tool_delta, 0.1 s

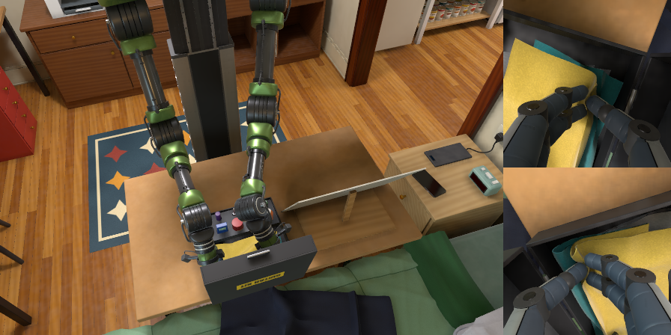R -148 1153 512, 17 98 2, -9 0 100, 0, tips 0 -9 147, 12 6 147, -12 5 147. L 29 1153 563, 15 99 8, 46 0 -89, 0, tips 0 8 147, 12 -7 148, -12 -6 148. Base. Camera 1198, -3 77 63, 100 4 0

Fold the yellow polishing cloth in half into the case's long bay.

R500499501500500500500t500516493i500489495m500489495 L499501500499500500500t500485493i500513495m500512495 B500500500
